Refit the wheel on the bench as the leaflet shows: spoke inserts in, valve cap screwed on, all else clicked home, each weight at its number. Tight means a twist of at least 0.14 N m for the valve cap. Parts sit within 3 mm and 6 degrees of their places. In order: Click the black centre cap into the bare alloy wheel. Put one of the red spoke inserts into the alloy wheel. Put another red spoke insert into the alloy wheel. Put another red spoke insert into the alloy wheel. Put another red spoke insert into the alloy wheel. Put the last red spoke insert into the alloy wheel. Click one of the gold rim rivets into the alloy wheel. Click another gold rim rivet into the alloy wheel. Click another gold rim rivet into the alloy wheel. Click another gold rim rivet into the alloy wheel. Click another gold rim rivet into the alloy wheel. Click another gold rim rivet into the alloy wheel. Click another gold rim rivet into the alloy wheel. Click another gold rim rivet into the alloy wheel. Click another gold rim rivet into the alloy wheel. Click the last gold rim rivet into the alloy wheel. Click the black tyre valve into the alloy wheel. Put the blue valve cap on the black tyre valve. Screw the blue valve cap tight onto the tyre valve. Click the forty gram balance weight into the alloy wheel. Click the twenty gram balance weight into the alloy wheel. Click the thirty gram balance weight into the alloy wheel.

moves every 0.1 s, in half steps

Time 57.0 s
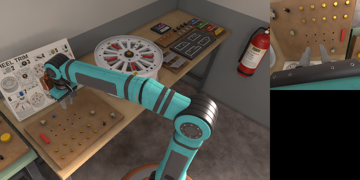C544 R430699415501600501444502417028

R398562392497516502500
R402572397498514501500
R410578407498514501500
R427582425498510501500
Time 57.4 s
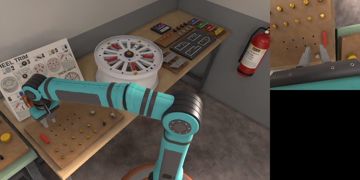C544 R413712397501600501437501423028

R445580444498508501500
R468568464
R482554481498504501500
R495530494
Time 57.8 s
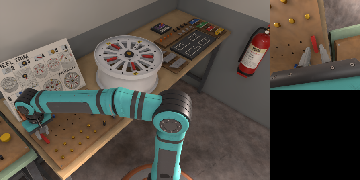C544 R407724391501600501434501425028

R500514497
R502502499
hold
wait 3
R504496502
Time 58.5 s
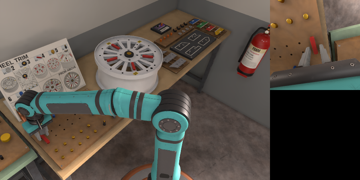C544 R406725391501600500434500425028

R505496503
hold
hold
hold
